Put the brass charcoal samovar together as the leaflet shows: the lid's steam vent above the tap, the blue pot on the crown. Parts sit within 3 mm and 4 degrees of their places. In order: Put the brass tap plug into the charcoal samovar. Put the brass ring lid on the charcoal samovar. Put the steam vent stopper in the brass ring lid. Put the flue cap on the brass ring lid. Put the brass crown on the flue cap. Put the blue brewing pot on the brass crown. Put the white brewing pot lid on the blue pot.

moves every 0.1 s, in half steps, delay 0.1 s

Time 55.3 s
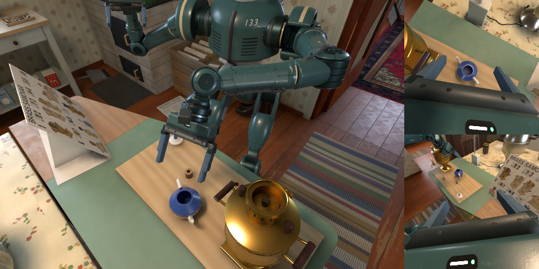C545 R428578470511545412403488481110e418626535 L480619337469579447414500551110e571578381

L500592500500504500500e503538497
L501576499
L500552500
L500528500
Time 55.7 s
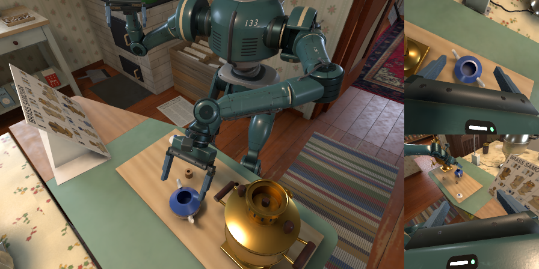C545 R428578470511545412403487481110e418626535 L480639338467579448415500553110e571586380

hold
L500500500
hold
L500502500
L500516500500502500500
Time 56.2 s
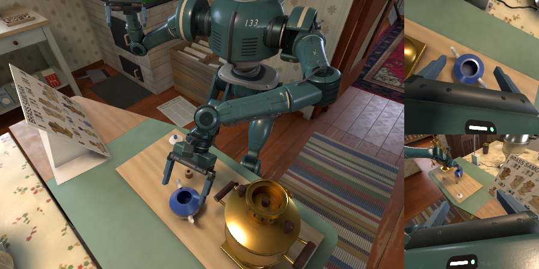C545 R428578470511545412403487481110e418626535 L480643338467579448415500553110e571588380

L500532500
L500544500
L500548500
L500544500
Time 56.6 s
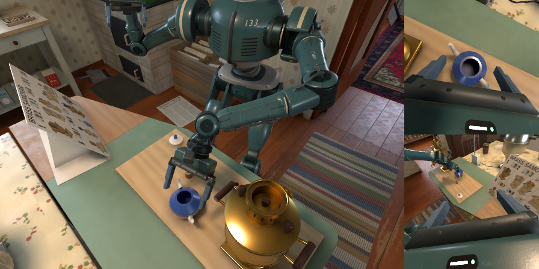C545 R428578470511545412403487481110e418626535 L480650338467579449416500554110e571591380

L500540500
L500532500
L501526501
L500512500
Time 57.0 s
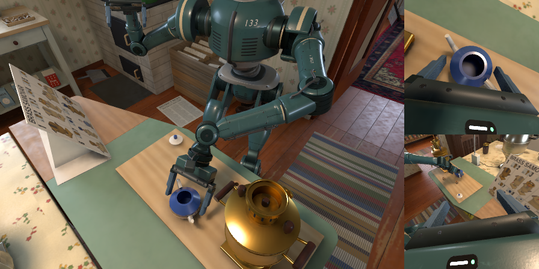C545 R428578470511545412403488481110e418626535 L480657338467579448416500554110e570596381

hold
L500500500
L500500500500500500472
hold
